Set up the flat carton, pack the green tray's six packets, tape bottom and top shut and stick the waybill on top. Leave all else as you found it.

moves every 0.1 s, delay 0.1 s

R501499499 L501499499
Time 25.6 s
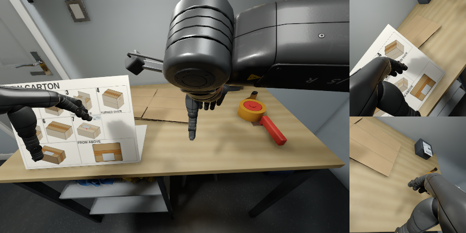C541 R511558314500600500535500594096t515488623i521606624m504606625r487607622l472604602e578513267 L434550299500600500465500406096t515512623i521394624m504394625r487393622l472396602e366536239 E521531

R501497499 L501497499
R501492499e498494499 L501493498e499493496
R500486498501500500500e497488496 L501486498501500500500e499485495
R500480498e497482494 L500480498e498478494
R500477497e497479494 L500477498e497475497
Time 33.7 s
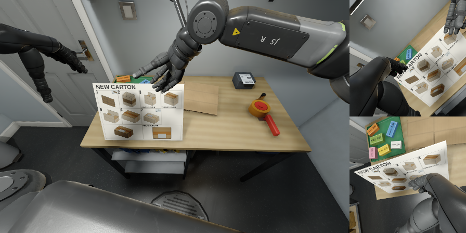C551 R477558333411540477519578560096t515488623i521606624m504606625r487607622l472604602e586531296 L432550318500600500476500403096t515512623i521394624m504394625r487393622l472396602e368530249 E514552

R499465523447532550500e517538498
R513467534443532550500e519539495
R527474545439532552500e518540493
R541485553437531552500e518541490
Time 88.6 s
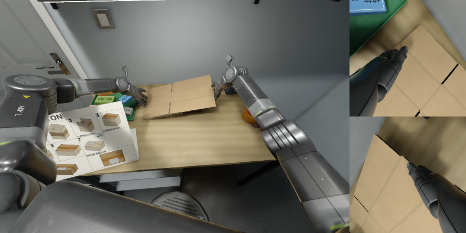C551 R537621394417548528555577533029t556604574i527645595m504651604r483644598l460621587e577583295 L467635398592535516538418458031t555396574i527356597m504343597r481351592l460377585e402561318 E514552

R471511501500499504500i499492509 Lm499523521
R471512500500498502500m500500501 Lm499524522r495525523
R471513500500498501500t498501500i498491510m500499501l500499502 Lm499525523r495527523
R471513500500498501500 Lr495528524
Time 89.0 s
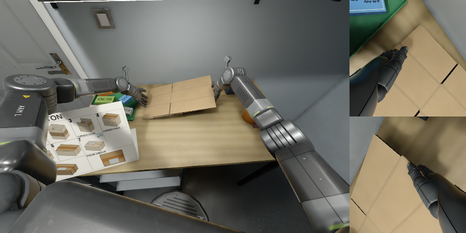C551 R537624394420553529560573531031t556604574i527644595m504655600r483645597l460621586e576583295 L467635398592535516538418458031t555396574i527356597m504343597r481351593l460377585e402561318 E514552

R471513500500498501500i499491510 Lm499526524r496529524
R471513500500498501500 Lm499527524
R471512500500498500500 Lm500529525r496529524
R471510500
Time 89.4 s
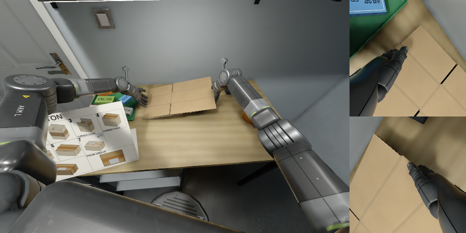C551 R538628394425560528566568531029t556604574i526644595m504653602r483645597l460623585e575583296 L467635398592535516538418458031t555396574i527356597m503344599r481353594l460377585e402561318 E514552

Lr497529524
Rt498500501i500490511
Rm501499502 Lm501529524
Lr498529523
R472503500m501499502 L528507489
R477501499500498507500i500489511m501498502 L525507490m501530524
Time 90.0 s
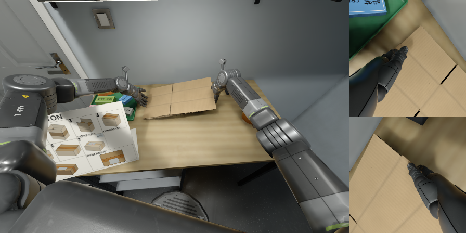C551 R538629394426561528567568531030t556604574i526644596m504655601r483645597l460622585e575583296 L467635398592535516539418457031t555396574i527356597m503345600r481353595l460377585e402561317 E514552

R483499499500498508500m500499501 L523507490r499530523
R488499499500498509500i500490510m500499501 L521506490m502530523r499529523
R493498499501498508500i500491509m500498502 L520505490m501529522
R498497499501498507500l500499501 L520504491r497526519
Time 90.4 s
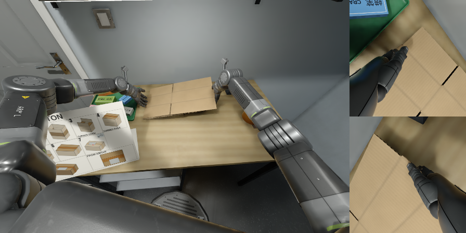C551 R539627394423558528564570531029t556604575i527641599m505654601r483645597l460621587e577583295 L466635398592535516538418458028t555396574i527356597m505349604r483357599l460377585e402562317 E514552

R503496499500499508500 L521502491
R504495498500499511500i500493507l500501500 L519501491m497523516r495520513
R504495497501499514500i500494506 L516500492m497520513
R504494497502498518500i500495505 L513499493m497517511r495511507
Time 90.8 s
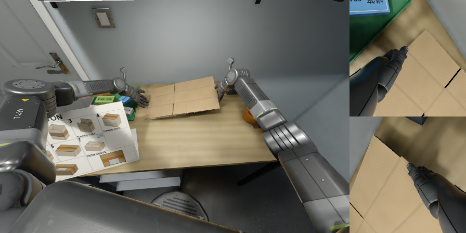C552 R543625393418550528557575532027t556603575i527639601m505652603r483645597l460623586e581584292 L465636397594531515534415459023t555396574i527356597m506359614r483368609l460377585e401565315 E514552

R505493497502499520500t498502499i499497504m500501499l501497503 L512498493m497513508r495507505
R507493497502499522500l501497504 L510498494m498511507r496504503
R508495496502500520500t497502498i499498503 L509498495m498508505r497502501
R507501494502500517500t499501499i500499501l500500499 L508498496m498507504r498499499
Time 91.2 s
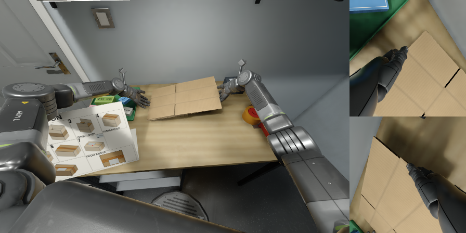C552 R548621393409529528538586535027t556604575i527640602m505653603r483645597l461620588e584587290 L466636396595528513531414459022t556396574i527356597m504361615r481370611l460377585e400566314 E514552

R506505492502500512500t498501499i500502498l499502497 L507498496m499504502r498500500
R506510490502500508500i500501499 Lm499502501r498496497
R506512489502500505500i500502498l499502497 Lm499501501r499497497
R507514488502500504500i499499501l500501499e507510490 Lm499500500r499493494
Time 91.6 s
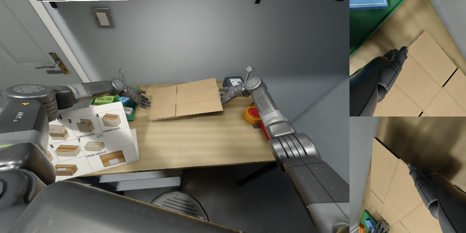C552 R550623390406516530526589537027t554605573i527642599m505653603r483645597l460622586e585592286 L466635396596525512528413460023t556396574i527356597m504360614r480368610l460377585e400567314 E514552

R507513489t500500501i499499500e506509491 Lm499499499r500495495
R508512491501500502500e505507492 Lm499497498r500491493
R509510492501500501500t502499501i500501499 Lm499497498r501491492
R509510493i500501499 Lm499496497r501491492
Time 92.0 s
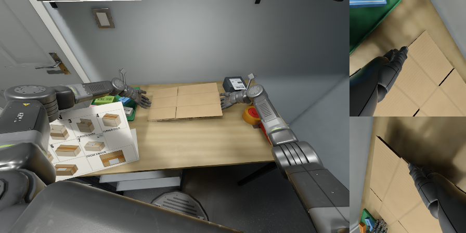C552 R553628387405512530524589538027t554605574i526641600m505653603r483645597l460623585e587594284 L467635396596524512527413460024t556396574i527356597m504358612r481365607l460377585e400567314 E514552

R508508494502500500500i501501499 Lm499494494r501494493
R509506495 Lm499493493
R509503494501501498500t501499500i501501499 Lm499492492r500496494
R509499494501501497500 L499499498m499491491r500495494
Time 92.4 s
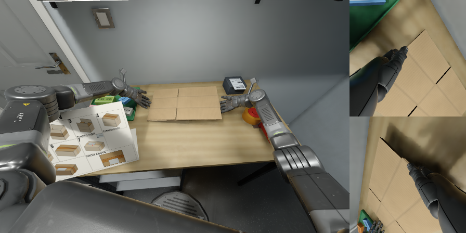C552 R556632385405512530524589540029t556604574i527643598m505653603r483645597l460623585e589597281 L467635396596524512526412460026t555396574i527356597m504354610r483358602l460377585e400567314 E514552

R506495495502501497500t499500500 L501491498m499492491r499495493
R502490497502500497500t499500500i500499500 L504477497500501500500r499495492
R498487497 L511467496502503502500m500496496r499497496
R495485498502500498500 L523471492505506506500m501501501r500499499e503474507
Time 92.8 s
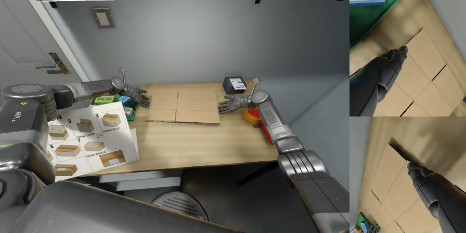C552 R558630383406515531528587541029t555604574i527643597m505653602r483645597l460623585e592597278 L469630395596524511526412460031t555396574i527356597m503344599r483356599l460377585e398563313 E514552

R494486498502501498500i500501500 L535481488507510510500m501503503
R493487499 L543488486508513512500
R491490500501500499500 L545492485509513513500m500501501r500499499
R488493501502500499500 L544495484509513514500
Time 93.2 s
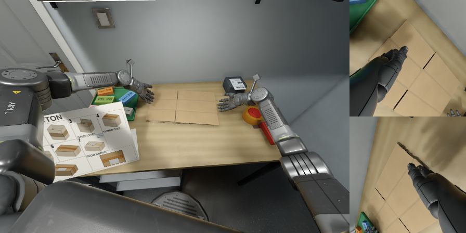C552 R556626383407517533530585542030t555604574i527644597m505653602r483645597l460623585e593598277 L480624391594534502530419450029t555396574i527356597m504347601r483355598l460377585e402556317 E514552

R486495501i500500499e497501500 L540496482510514514500e529474516
R486497501i500501499e495502502 L533500480509514513500e526479512
R485497501i500500499e494501503 L527503477509514513500e520487508
R485498501501500500500 L521507474509513513500e513498506
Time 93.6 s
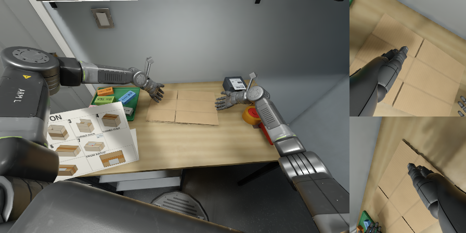C552 R550623384407517533531584544030t555604574i527644596m505653602r483645597l460623585e591598278 L496624383584553490533434433029t555396574i527356597m504347602r482354597l460377585e414545323 E514552

R484498501i500499501 L517509473509513513500e508504504
R484498501501500500500 L515511472509514514500e509503504
R484498502501501500500 L514511472510514514500e513499505
R484499502e495501502 L514511472510514514500e514499505
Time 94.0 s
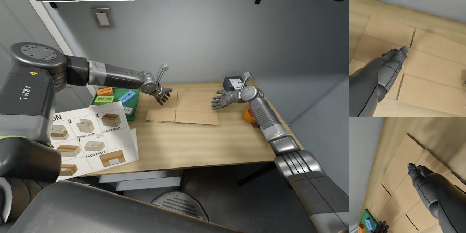C552 R544623385407517533531584545030t555604574i527644597m505653602r483645597l460623585e589599278 L502628374572567484531447421029t555396574i527356597m504347602r482354597l460377585e416546324 E514552

R482500502501500500500e490502505 L514513471509514513500e512507505
R481499503 L514511471509513513500e512510504
R479501504 L513512471509513513500
R476502504501500500500 L513512471509513513500
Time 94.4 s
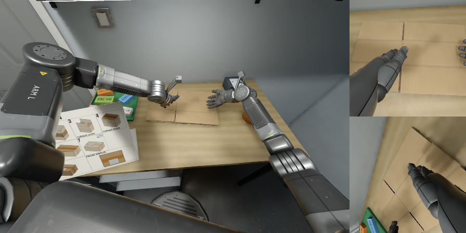C552 R536623387407516533531583546029t555604574i527643597m505653602r483645597l460623585e585599281 L507634362553583481522465409029t555396574i527356597m504347602r482354597l460377585e422547327 E514552

R475501505501499500500 L512513471509514513500
R474502504 L510515470509514514500
R474502505 L507517470509514514500
R474503504 L504519471509513513500e518516503
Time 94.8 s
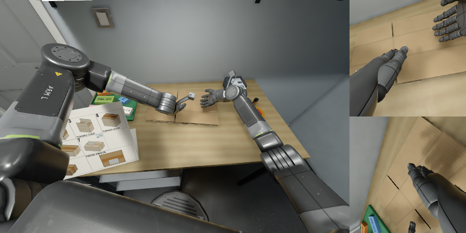C552 R526624389407516533531583547029t555604574i527643597m505653602r483645597l460623585e578599284 L510640351533593484510480402029t555396574i527356597m504347602r482354597l460377585e431549329 E514552

R474502505501499500500 L501520471509513513500
R474502505 L499522471509514513500e515523501
R475503505 L497524470510514514500e516527500
R479502504 L496524470509513513500e512529499
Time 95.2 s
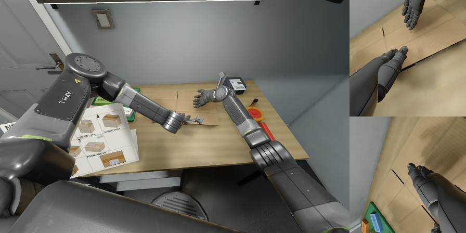C552 R516627391406516532530583548029t555604574i527643597m505653602r483645597l460623585e571598287 L510650340513599492493493400029t555396574i527356597m504347602r482354597l460377585e437559329 E514552

R483499503 L497519474508512511500e511527497
R491500500 L498511484505507507500e505517498
hold
hold
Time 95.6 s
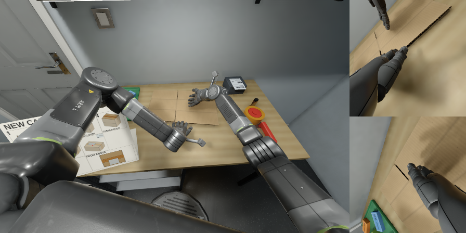C552 R510627393407516532530583548029t555604574i527643597m505653602r483645597l460623585e568597288 L508656332500600501481501402029t555396574i527356597m504347602r483354597l460377585e440565329 E514552

R500499499500499500500
R500499499
hold
L500500499
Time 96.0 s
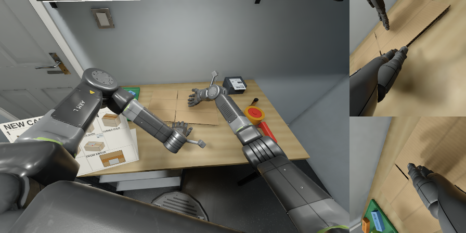C552 R510627393406516531530583548029t555604574i527643597m505653602r483645597l460623585e567597288 L508656332500600501481501402029t555396574i527356597m504347602r483354597l460377585e440565329 E514552

R502503494501501500500 L501505497500501500500
R505509489501502500500 L502512495
R506514488 L503515495499501500500
R505513491500501500500 L502514496499501500500
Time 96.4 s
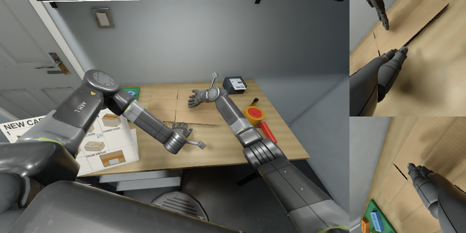C552 R511630390407516533531582548029t555604574i527643597m505653602r483645597l460623585e570600285 L509659331500600500480500402029t555396574i527356597m504347602r482354597l460377585e441568328 E514552

R502512495 L501509499500501500500
R501513497r499500500
R500513498r497501499 L500501500
Rm499501499
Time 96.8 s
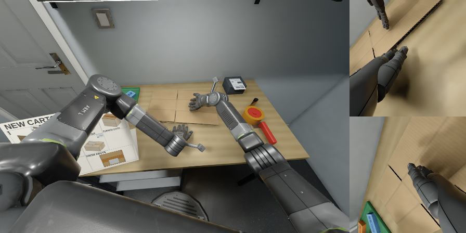C551 R512632390407517533532582548029t555604574i527643597m505653603r487641601l460623585e569601285 L509662332500600500479500402029t555396574i527356597m504347602r482354597l460377585e441570329 E514552

Rr495505496
Rm497503497r494506494
Rm497504496
Rr493507493
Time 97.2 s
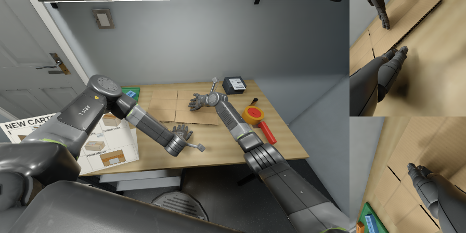C551 R513633390408518534533581548028t555604574i527643597m506651605r488639604l460623585e569601286 L509662332500600500479500402029t555396574i527356597m504347602r483354597l460377585e441571329 E514552

Rm496503496r492507492
Rm496504494r491508491 L500500503
L499500504
Rr490509489
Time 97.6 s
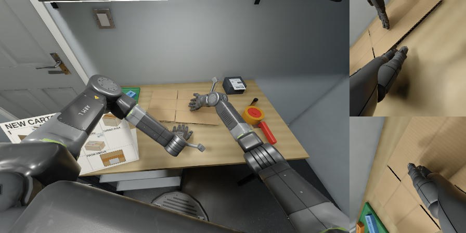C551 R513633390408518534533581548029t555604574i527643597m505652603r487640603l460623585e569601286 L509662332500600500479500402029t555396574i527356597m504347602r483354597l460377585e441570329 E514552

Rm496503496r489509489
Rm496504496r488510488
Rr488510487
R501511498498500502500r487511483
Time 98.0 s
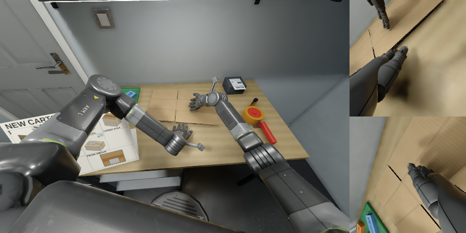C551 R512632390407518534533581549030t555604574i527643597m504654601r486642601l460623585e569601286 L509662333500600500479500402029t555396574i527356597m504347602r482354597l460377585e441570329 E514552

Rm498503495r487510485
R502511498m498502497r486510484 L501500503
R503510498m499501498 L502500505
Rm500501498r485510484 L502500507
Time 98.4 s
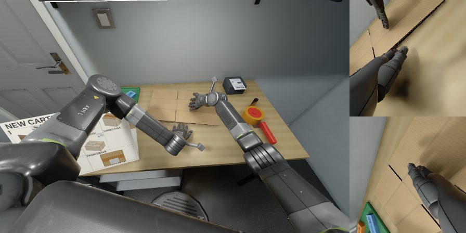C551 R512632390408518534533580549030t555604574i527643597m503655600r485643601l460623585e569601286 L509662333500600500479500402029t555396574i527356597m504347602r482354597l460377585e441570329 E514552

Rm501502497r485510483 L501500507e502496501
R503510497m502502498 L501499507
Rm502501498r485510482 L501499507
Rm501501498 L502499507
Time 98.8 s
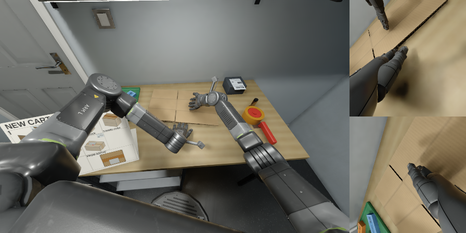C551 R512632390407517534533580549030t555604574i527643597m503655601r484644600l460623585e569601286 L509663335500600500479500402029t555396574i527356597m504347602r483354597l460377585e442569329 E514552

R501500500500500500500m501500500 L500500500m500499500
Rm500499501r485509482
Rr487508484 Lm500497497
Rr490505488 Lm500501501
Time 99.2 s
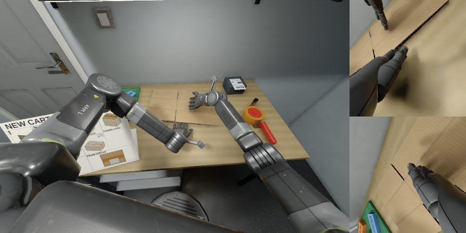C551 R511630390407517533533579551030t555604574i527643597m504654601r477647595l460623585e569601285 L509663335500600500479500402029t555396574i527356597m504348604r483354597l460377585e442569328 E514552

Rr491504488 Lm501498497
Rr491504489
R503506498r492504488 L501500498m501497495
R503508497497501501500r493505490 L501499496m501497495
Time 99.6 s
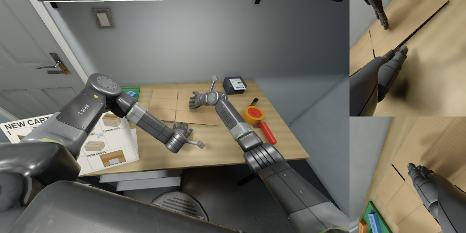C551 R511630391407517533533579551030t555604574i527643597m504653602r477647593l460623585e569601285 L509662335500600501479501402029t555396574i527356597m504348605r483354597l460377585e442569328 E514552

R503510496496501501500r493505491 L501499494m500497494
R504513495495501501500r494506492 Lm500497494
R504515495495500502500r494506493 L500499497m500501499
R504516495495500502500r494507492 Lm500499498
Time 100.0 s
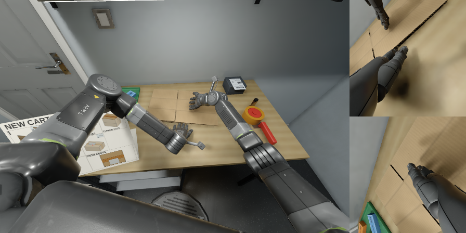C551 R512631390408517534533580550030t555604574i527643597m504653602r480645594l460623585e569601285 L509662334500600500479500402029t555396574i527356597m505347603r483354597l460377585e442570328 E514552

R503517495r492508491 Lm500500499
R502516496r490511485 Lm500497496
R502515497497500503500r488511486
Rr487511486 Lm500497495
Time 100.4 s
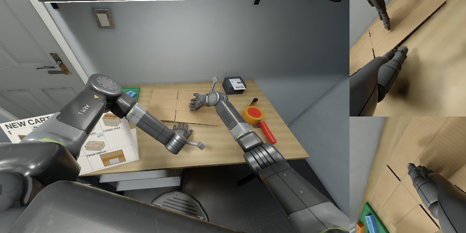C551 R513633390408518534534581548029t555604574i527643597m505653602r486642599l460623585e569601286 L509662334500600500479500402028t555396574i527356597m505349605r483354597l460377585e442570329 E514552

Lm500497495
Rr486510487 Lm500499498
Rr485510485
Lm499500500
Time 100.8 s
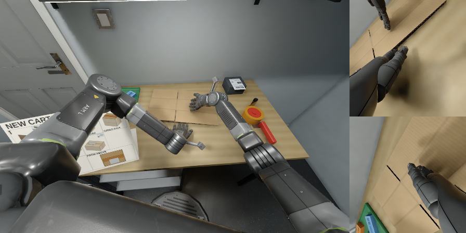C551 R513633390408518534534581547029t555604574i527643597m504653602r486642601l460623585e569601286 L509662334500600500479500402028t555396574i527356597m505349605r483354597l460377585e442570329 E514552

Rr484512482 L501501502m500497497
Rr483511482
Rr483511481 Lm500497496
Rr482511481 Lm500497496
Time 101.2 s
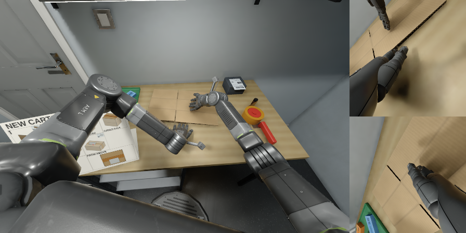C551 R513632391408518534534581548029t555604574i527643597m504653602r486642601l460623585e569601286 L510662334500600500479500402029t555396574i527356597m504348604r483354597l460377585e442570329 E514552

Rr481511480
Rr481511480 Lm500497497
Rr480511480 L500500504
R502516497r480511479 L500500506m500498497
L500500508
Rr480510478 L501500508m500501501
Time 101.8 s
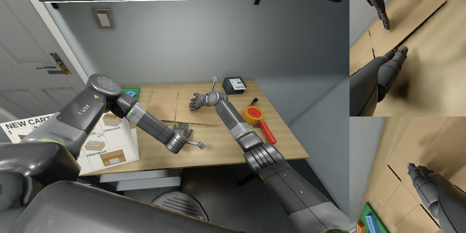C551 R513632391408518534534581548029t555604574i527643597m504653602r484643600l460623585e569601286 L509662335500600500479500402030t555396574i527356597m504345601r483354597l460377585e441570329 E514552

Rr480510479 L501500508
Rr480509480 L501500509
R501501502500500500500r479508481 L501501501
Rr479504487 L500501500r500502502
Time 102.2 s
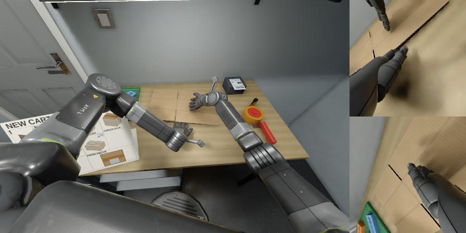C551 R512632391408518534534581549029t555604574i527643597m504653602r484645598l460623585e569601287 L510662337500600501479501402028t555396574i527356597m505349605r483355598l460377585e441570330 E514552

Rr482505484 Lr500500499
Rr486502488 Lm499498497r500500499
Rr487506485
Rr488504491 Lm499497496
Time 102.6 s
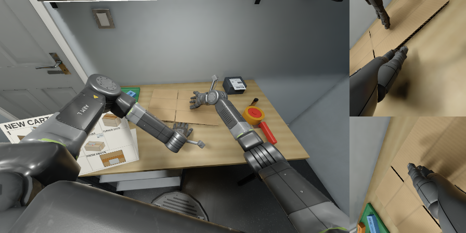C551 R512631391408519534535579550029t555604574i527643597m504653602r474645592l460623585e569601286 L510662335500600501479501402029t555396574i527356597m504349604r483356598l460377585e441570328 E514552

Rr492504492 L500499501
Rr493506490 L501496502
Rr493504495 L501492504
Rr494504496 L501487505
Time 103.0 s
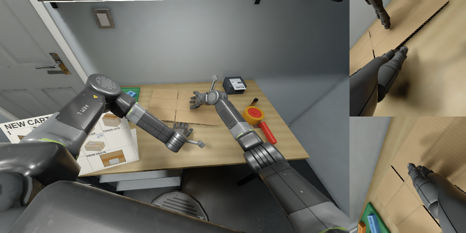C551 R512630391408518534534579550029t555604574i527643597m504653602r473646591l460623585e569601286 L510662336500600500479500402028t555396574i527356597m504349604r483355597l460377585e441569329 E514552

Rr499505496 L500483506
Rr499505495 L501480507500500500500m500495494
Rr499504495 L501481506m500494493e498484503
Rr497503497 L501486504
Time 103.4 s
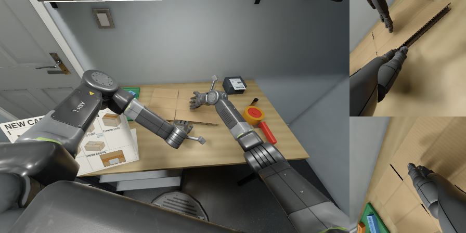C551 R512631391408519534534580550029t555604574i527643597m504653602r478647594l460623585e569601286 L510657337500600499479499402027t555396574i527356597m504351606r483355597l460377585e439566329 E514552

Rr497504494
Rr497504495 Lm500501502
Rr497503496
Rr497502497
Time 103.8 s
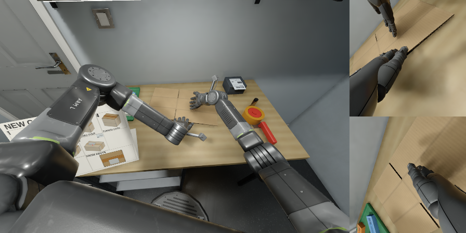C551 R512631391408519534534580549029t555604574i527643597m504653602r481647595l460623585e569601285 L510653338500600500479500402030t555396574i527356597m504345599r483355597l460377585e439563330 E514552

Rr497503495
hold
Rr497502497 L500499498
Rr497502498 L500498497
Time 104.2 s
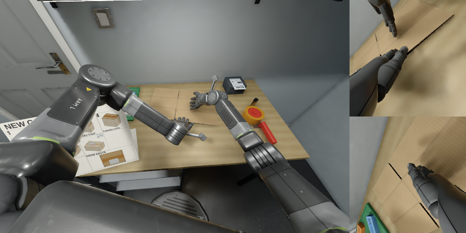C551 R512631391408519534535580549029t555604574i527643597m504653602r482647595l460623585e569601285 L510653338500600500479500402030t555396574i527356597m504346601r483355597l460377585e439563330 E514552

Rr497501498
Rr497501499
Rr497502497
Rr497501498
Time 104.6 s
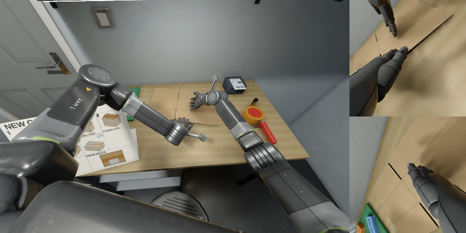C551 R512631391408519535535580548029t555604574i527643597m504653602r482646596l460623585e569601285 L510653338500600500479500402030t555396574i527356597m504346601r483355597l460377585e439563330 E514552

Rr497500499 L502500498
R500504498r497498502 L508504491498500501500
R499505498r496502496 L513508484495500501500
R499506498r496503495 L514511484495499501500
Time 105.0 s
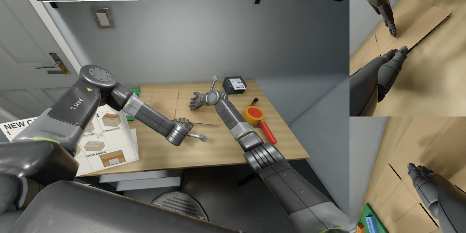C552 R513632390408519535535580549029t555604574i527643597m504653602r483643600l460623585e569601285 L512654335499600498479498402030t555396574i527356597m504346601r483355597l460377585e442565329 E514552

R498506498r495504493 L512512488496499501500
Rr495504493 L507513496
R498506499r494505492 L503511503
Rr494505492 L500507508
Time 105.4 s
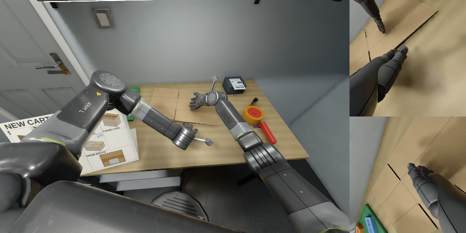C551 R513632391408519535535580549029t555604574i527643597m504653602r484643600l460623585e569601286 L515659332498600493480493402030t555396574i527356597m504346601r483355597l460377585e446568329 E514552

Rr494505491 L500502511e502498500
Rr493505491 L501500511e502496501
Rr493505490 L502499510
Rr493506489 L501500506
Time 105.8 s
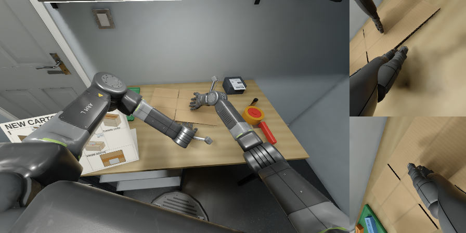C551 R513632391408520535536580548029t555604574i527643597m504653602r484643600l460623585e569601286 L516661336498600493480493402030t555396574i527356597m504346601r483355597l460377585e446568329 E514552

Rr493506488 Lm501500499
Rr492507487
Rr492506491 Lm501498497
Rr492506493 Lm501497497
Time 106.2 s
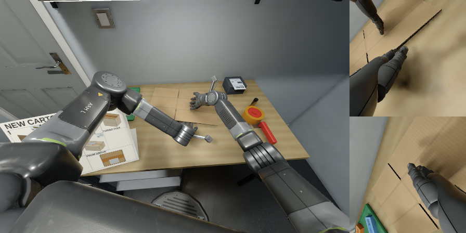C551 R512632391408519535535580549029t555604574i527643597m504653602r484644594l460623585e569601286 L516660337498600493480493402028t555396574i527356597m504349604r483355597l460377585e447568329 E514552

R501508498 L500500502501500500500
R501510498r491505495 L501502502503500499500m500496497
R501512498 L501503502504500499500
R500513498 L500504503506500499500m500496495
